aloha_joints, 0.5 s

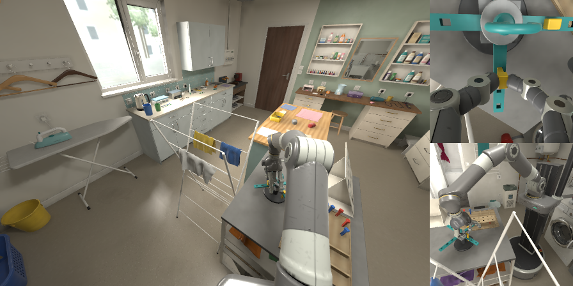R joints 8 47 3 77 -28 75 143, 678 -88 1014, -14 -6 -99, -96 -23 15, 7, tips 0 -14 175, 30 94 176, 0 16 177, -30 95 176. Torso joints 853. Base. Camera 27 170 1739, 80 12 -58, 14 -99 0
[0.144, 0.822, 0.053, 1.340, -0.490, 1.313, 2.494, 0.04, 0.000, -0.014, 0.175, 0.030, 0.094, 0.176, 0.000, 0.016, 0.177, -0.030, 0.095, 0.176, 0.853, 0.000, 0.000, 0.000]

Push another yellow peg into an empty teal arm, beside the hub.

[0.142, 0.851, 0.050, 1.350, -0.474, 1.260, 2.515, 0.00, 0.000, -0.010, 0.173, 0.030, 0.094, 0.176, 0.000, 0.010, 0.175, -0.030, 0.095, 0.176, 0.853, 0.000, 0.000, 0.000]
